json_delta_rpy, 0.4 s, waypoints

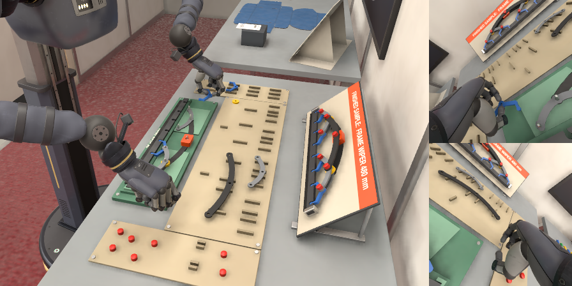R 492 -290 43, 1 0 -100, 97 23 1, 11, tips 18 29 106, 17 65 108, 7 44 74, -10 40 66, -22 40 58. L 377 229 50, 2 0 -100, -98 -18 -2, 4, tips 17 -33 107, 18 -59 108, 6 -45 63, -10 -43 56, -22 -42 51. Camera 865 -791 658, -34 74 -58, 90 43 2

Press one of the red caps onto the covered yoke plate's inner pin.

{"right": {"position": {"x": 33.1, "y": -67.9, "z": -18.7}, "rotation": {"roll": -0.2, "pitch": 0.6, "yaw": 0.5}, "thumb": {"thumb_x": 0.0, "thumb_y": 0.5, "thumb_z": 0.6}, "index": {"index_x": 0.2, "index_y": -0.6, "index_z": -0.2}, "middle": {"middle_x": 0.0, "middle_y": 0.1, "middle_z": -0.3}, "ring": {"ring_x": 0.0, "ring_y": 0.1, "ring_z": 0.0}, "little": {"little_x": 0.1, "little_y": -0.5, "little_z": 0.5}}, "left": {"position": {"x": -46.8, "y": -53.4, "z": -11.6}, "rotation": {"roll": -0.1, "pitch": 0.1, "yaw": -0.7}, "grip": 0.00, "thumb": {"thumb_x": 0.3, "thumb_y": -5.1, "thumb_z": -3.2}, "index": {"index_x": 1.1, "index_y": 6.5, "index_z": -3.4}, "middle": {"middle_x": 0.0, "middle_y": 0.7, "middle_z": 0.7}, "ring": {"ring_x": 0.2, "ring_y": 0.4, "ring_z": 0.2}, "little": {"little_x": 0.4, "little_y": 0.0, "little_z": -0.2}}}
